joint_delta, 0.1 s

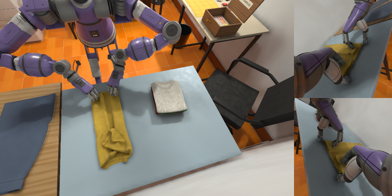R joints 90 60 -96 136 20 -49 57, 392 -81 19, 11 9 -99, 76 64 14, 41, tips 14 19 124, 21 75 125, 4 76 125, -13 76 122. L joints 109 47 -119 138 10 -58 84, 386 47 19, 12 -8 -99, -81 56 -14, 41, tips 14 -19 124, 21 -75 125, 4 -75 125, -13 -75 122. Torso joints 392. Base. Camera 873 101 758, -45 15 -88, 26 97 4

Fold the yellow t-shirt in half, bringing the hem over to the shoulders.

R499500500498499501501502t501498501i500500500m500500500r500500500 L498500500498498501500502t501502501i500501500r500500500
